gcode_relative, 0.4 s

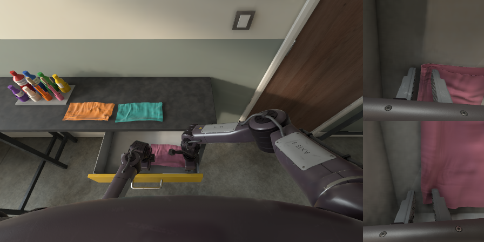R 372 -40 731, -12 0 -99, 99 0 -12, 26. L 389 174 729, 3 0 -100, 100 0 3, 24. Base. Head 0 57. Camera 125 1 1568, 54 0 -84, 0 -100 0

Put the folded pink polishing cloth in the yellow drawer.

T1 G91 G1 X0.2 Y-0.9 Z-2.5
T2 G91 G1 X-0.1 Y0.2 Z-1.7
